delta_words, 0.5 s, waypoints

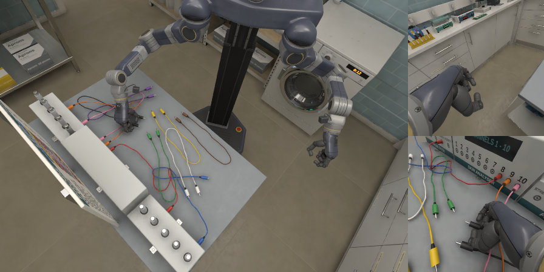R -234 982 566, 43 90 -5, -31 10 -94, 12, tips 18 28 106, 18 66 108, 6 44 74, -10 40 66, -21 39 59. L 537 851 370, -39 91 -16, -38 0 92, 9, tips 17 -30 106, 18 -65 108, 7 -43 74, -10 -40 66, -21 -39 60. Base. Camera 982, 9 88 47, 100 -10 0

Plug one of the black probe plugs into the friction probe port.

R down 4 away 1 tipaway 0 open 1t500500500i500500500m500500500r500500500l499500500 L right 0 open 1t500500500i500500500m500500500r500500500l500500500 B500500500
